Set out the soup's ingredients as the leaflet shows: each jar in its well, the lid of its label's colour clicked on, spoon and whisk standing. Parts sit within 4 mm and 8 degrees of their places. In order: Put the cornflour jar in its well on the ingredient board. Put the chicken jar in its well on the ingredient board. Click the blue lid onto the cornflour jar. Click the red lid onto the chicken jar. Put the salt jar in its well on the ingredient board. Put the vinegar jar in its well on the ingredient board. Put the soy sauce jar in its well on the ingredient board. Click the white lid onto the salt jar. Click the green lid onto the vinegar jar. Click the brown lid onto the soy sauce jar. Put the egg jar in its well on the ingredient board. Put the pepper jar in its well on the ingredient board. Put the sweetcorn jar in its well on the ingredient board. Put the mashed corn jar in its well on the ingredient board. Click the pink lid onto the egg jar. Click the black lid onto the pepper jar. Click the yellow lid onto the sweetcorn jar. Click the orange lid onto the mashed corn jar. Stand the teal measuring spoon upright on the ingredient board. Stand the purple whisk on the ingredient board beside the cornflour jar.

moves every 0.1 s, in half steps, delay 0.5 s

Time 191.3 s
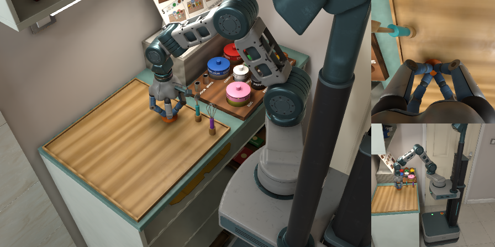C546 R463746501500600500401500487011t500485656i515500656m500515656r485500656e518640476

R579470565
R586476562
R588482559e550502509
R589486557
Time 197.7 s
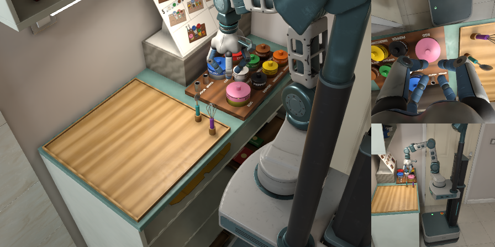C546 R514718519500600500400500506038t500471657i529500657m500529657r472500657e558629467

R454502462
R477504481
R493502493
hold
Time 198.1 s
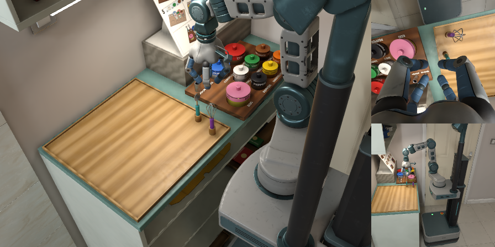C546 R499715506500600500401500511038t500471657i529500657m500529657r472500657e553628464

hold
hold
R500516503
R500536503
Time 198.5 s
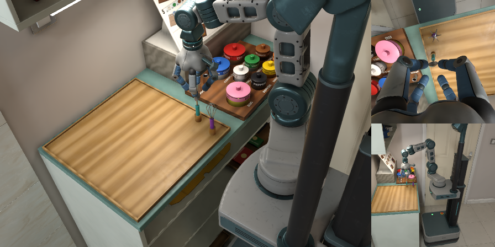C546 R488715497500600500401500513038t500471657i529500657m500529657r472500657e549628464

R499556502
R500568500e480514518
R500570500500502500500e480514518
R503564500
R500550500
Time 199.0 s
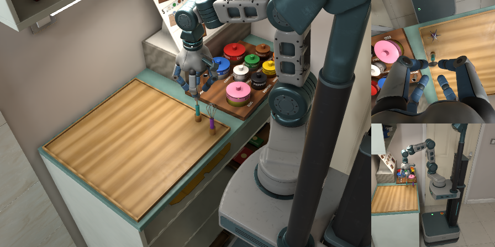C546 R488716497500600500401500512038t500471657i529500657m500529657r472500657e549628464

R500536500
R500518500
hold
hold
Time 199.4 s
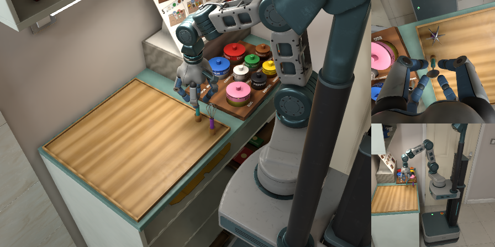C546 R488729497500600500401500513038t500471657i529500657m500529657r472500657e544630467

hold
hold
Rt500511500i489500500m500489500r511500500
hold
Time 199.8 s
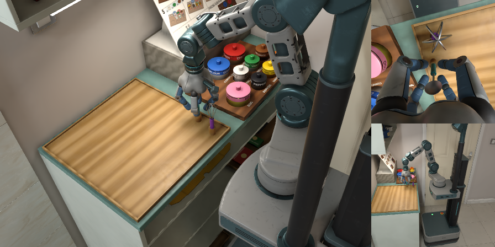C546 R488738497500600500401500513038t500471657i529500657m500529657r472500657e541632469

Rt500511500i488500500m500489500r512500500
Rt500502499i496500498m500496498r504500498
Rt500511494i483500491m500483491r517500491
Rt500504500i496500500m500496500r504500500
Rt500497502i503500502m500504502r497500502
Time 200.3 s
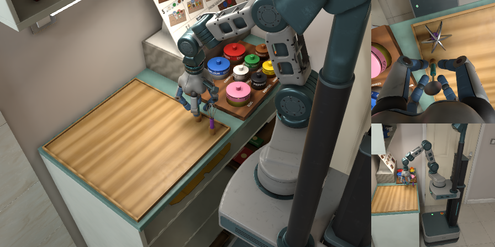C546 R488738497500600500401500513034t500474657i527500657m500527657r473500657e541632469

Rt500506496i487500493m500489494r513500493
Rt500517488i472500480m500473481r528500480
Rt500523485i465500473m500466474r535500473
Rt500521486
